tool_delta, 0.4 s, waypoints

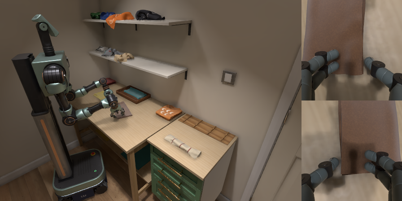R -299 789 1203, 2 88 47, 89 -23 38, 43, tips 0 -30 146, 12 29 147, -12 29 147. L -386 790 1406, 36 88 -31, -90 23 -38, 42, tips 0 30 146, 12 -29 147, -12 -30 147. Base. Camera 816, -1 48 88, 100 3 0

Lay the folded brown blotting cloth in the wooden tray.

R499499503500500500499t500500500i500500500m500499500 L499501503500500500499t500501500i500500500m500500500 B500500500
